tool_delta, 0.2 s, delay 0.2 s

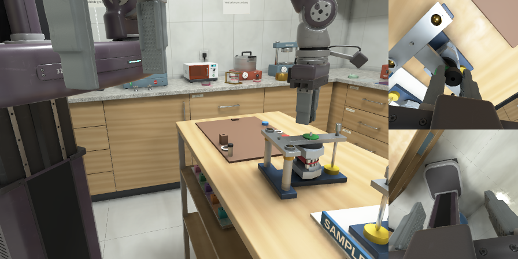R -69 22 255, 0 100 0, -44 0 -90, 94. L 256 177 577, 1 100 0, 70 -1 72, 26. Base. Camera 1187, -1 33 95, 100 3 0

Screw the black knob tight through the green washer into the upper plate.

R500500500500500500500 L479486498501500480490 B500500500
